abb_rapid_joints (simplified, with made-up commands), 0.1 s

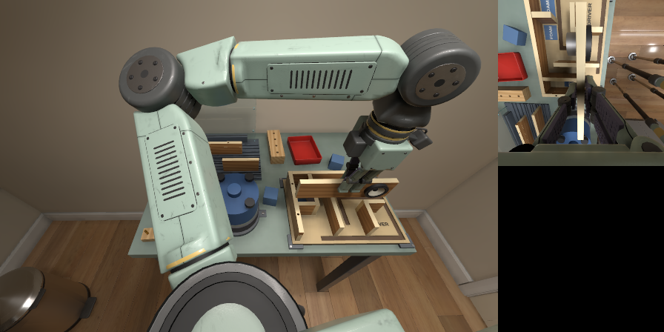R joints -13 113 66 123 60 96 -13, 430 -293 196, 4 -1 -100, -97 22 -4, 12. Torso joints 615. Base. Head -14 49. Camera 232 -19 542, 64 -16 -75, -24 -97 0
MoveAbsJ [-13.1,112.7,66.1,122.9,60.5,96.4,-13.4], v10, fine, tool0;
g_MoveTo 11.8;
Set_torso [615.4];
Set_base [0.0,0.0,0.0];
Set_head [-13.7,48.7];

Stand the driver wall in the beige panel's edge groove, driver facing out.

MoveAbsJ [-3.5,111.9,69.2,122.3,62.2,94.4,-21.0], v400, fine, tool0;
g_MoveTo 9.5;
Set_base [-0.2,0.0,0.0];
